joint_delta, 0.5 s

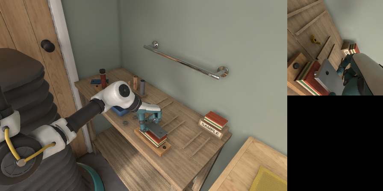R joints -17 19 107 -21 -61 22, 342 -419 78, -9 -44 -89, 97 -25 3, 24, tips 16 20 107, 17 74 108, 6 45 63, -10 43 56, -22 42 51. Torso joints 429. Base. Camera -67 -632 572, 68 44 -59, 57 -82 4

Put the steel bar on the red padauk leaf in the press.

R501498493497506502485t500515495i501485494m500499501r500500501l501499500 B500500500
